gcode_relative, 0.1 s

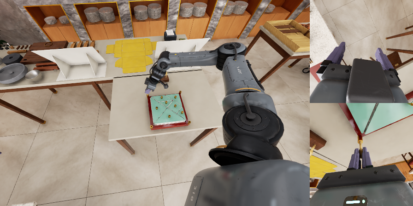R 486 -482 108, 34 14 -93, -36 93 0, 11. L 774 227 284, 50 0 -87, 0 -100 0, 94. Base. Head -61 58. Camera 193 -60 774, 25 -46 -85, -88 -48 0

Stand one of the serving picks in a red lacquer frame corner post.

T1 G91 G1 X0.0 Y-0.1 Z-1.6 A0.0 B0.0 C0.0 S0.0
